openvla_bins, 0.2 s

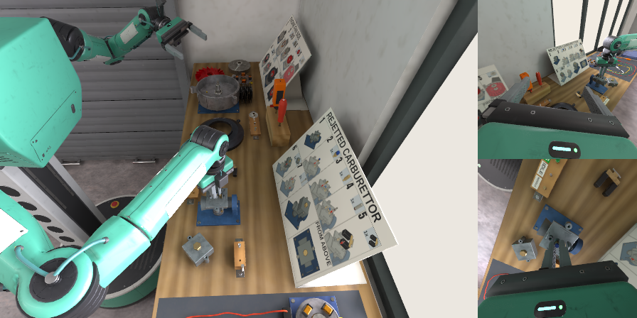R -70 100 757, 0 66 75, 72 -52 46, 8. L -165 -400 892, 77 60 -22, -64 70 -32, 110. Base. Camera 764, 0 -66 -75

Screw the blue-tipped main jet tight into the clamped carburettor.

128 127 129 129 190 197 14 128 128 128 128 128 128 255 128 128 128
